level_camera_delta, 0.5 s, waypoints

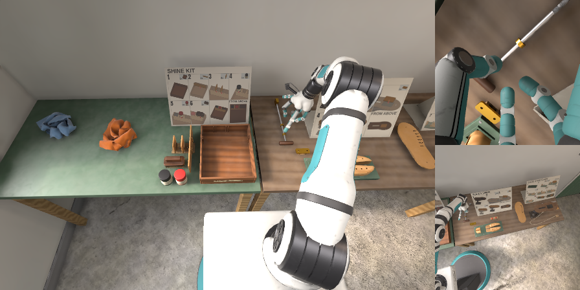R 361 803 681, -23 97 1, 96 23 -14, 29, tips 0 -23 146, 111 -36 131, 13 18 146, -13 18 146, -109 -36 133. Base. Camera 917, 0 84 54, 100 0 0

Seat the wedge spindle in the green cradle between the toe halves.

R488558522502481501501t500500500i502499498m501500500r500501500l497499497
